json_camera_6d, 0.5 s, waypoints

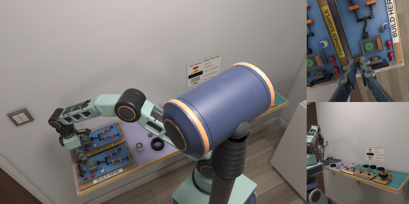R -355 267 1102, 12 71 70, 38 61 -69, 11. Base. Camera 1005, -11 -71 -70
{"arm": {"position": [-0.355, 0.267, 1.102], "rotation": [0.917, -0.345, 0.197, 0.380, 0.614, -0.691], "gripper": 0.011}, "base": [0.000, 0.000, 0.000]}

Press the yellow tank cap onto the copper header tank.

{"arm": {"position": [-0.354, 0.271, 1.106], "rotation": [0.918, -0.344, 0.197, 0.379, 0.615, -0.692], "gripper": 0.000}, "base": [0.000, 0.000, 0.000]}
